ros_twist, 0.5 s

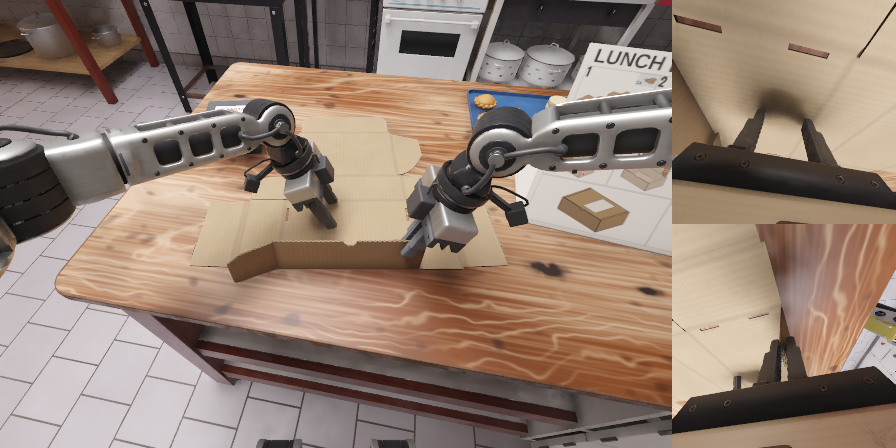R 396 -116 60, 0 30 -95, -100 1 1, 9. L 508 11 18, -1 -42 -91, 100 -2 0, 52. Base. Head 0 52. Camera 114 0 470, 62 0 -78, 0 -100 0

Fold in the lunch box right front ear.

right_twist: {linear: {x: -0.008, y: 0.000, z: 0.000}, angular: {x: 0.00, y: 0.00, z: 0.00}}
right_gripper: {position: 0.009}
left_twist: {linear: {x: -0.080, y: 0.075, z: 0.168}, angular: {x: 0.12, y: 0.00, z: 0.02}}
left_gripper: {position: 0.053}
cmd_vel: {linear: {x: 0.000, y: 0.000}, angular: {z: 0.000}}
head: {pan: 0.00, tilt: 0.00}
